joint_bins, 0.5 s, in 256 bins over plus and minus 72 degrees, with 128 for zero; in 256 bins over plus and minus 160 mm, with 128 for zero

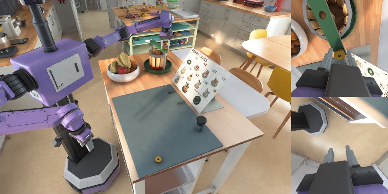R joints 118 59 58 119 -53 -87 -10, 441 -213 1033, 0 8 -100, 100 0 0, 38. L joints 142 86 54 59 -47 -133 135, 380 715 1145, 0 0 -100, 91 41 0, 41. Torso joints 829. Base. Camera 899 -448 1674, -40 66 -64, 86 51 -1

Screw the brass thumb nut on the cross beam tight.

128 128 128 128 128 128 128 103 128 129 129 129 128 127 107 3 128 128 128 128
